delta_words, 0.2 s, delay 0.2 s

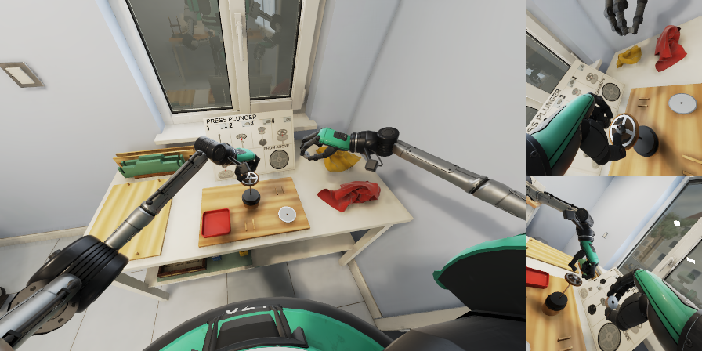R 151 395 456, -53 82 23, -75 -57 32, 17, tips 15 30 124, 24 62 125, 6 62 125, -11 43 56, -22 42 51. L -52 479 441, 4 100 6, -63 7 -77, 17, tips 17 -24 107, 17 -69 107, 6 -43 74, -10 -40 66, -22 -39 60. Base. Head -9 47. Camera 1436, 0 74 67, 100 0 0

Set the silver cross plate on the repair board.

R right 0 close 15t501511497i499493498m500494498r500500500l500500500 L down 11 open 1t500500500i500499500m500499500r500500499l501500500 B500500500
